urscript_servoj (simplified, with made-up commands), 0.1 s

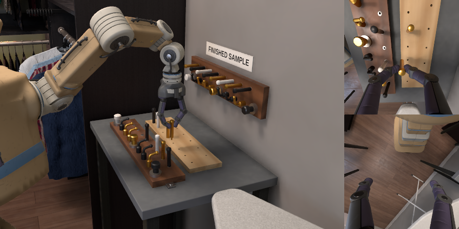R joints 161 5 -117 89 -77 68 75, 324 -122 1105, 0 0 -100, 0 100 0, 126, tips 0 -74 146, 0 74 147. L joints 139 5 97 101 68 41 38, 282 551 968, 0 0 -100, 49 87 0, 6, tips 0 12 145, 0 -10 146. Torso joints 381. Base. Camera 919 -323 1423, -55 75 -36, 81 59 1
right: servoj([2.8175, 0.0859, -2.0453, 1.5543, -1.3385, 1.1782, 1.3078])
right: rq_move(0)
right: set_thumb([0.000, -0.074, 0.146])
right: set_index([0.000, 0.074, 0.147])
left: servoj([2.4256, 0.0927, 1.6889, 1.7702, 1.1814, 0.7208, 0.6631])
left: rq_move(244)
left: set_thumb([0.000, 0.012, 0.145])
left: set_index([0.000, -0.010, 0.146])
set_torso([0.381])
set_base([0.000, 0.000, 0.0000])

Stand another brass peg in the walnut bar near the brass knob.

right: servoj([2.8168, 0.0847, -2.0457, 1.5527, -1.3380, 1.1780, 1.3078])
left: servoj([2.4250, 0.0087, 1.5679, 1.9765, 1.1923, 0.7142, 0.4905])
left: rq_move(255)
left: set_thumb([0.000, -0.004, 0.137])
left: set_index([0.000, 0.014, 0.133])
set_base([0.000, 0.000, -0.0003])
